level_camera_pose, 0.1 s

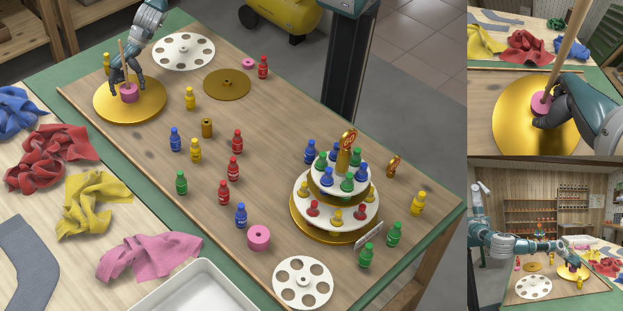R -326 1133 1314, 13 91 -40, -95 1 -30, 49, tips 15 3 125, 15 90 126, 6 44 71, -10 41 62, -22 40 56. Base. Camera 1193, 0 74 67, 100 0 0
R418783579513591460405501470049t500500500i500500500m500500500r500500500l500500500 B500500500

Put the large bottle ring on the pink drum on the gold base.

R418783582513591460405501470049m500500502r500500503l500501501
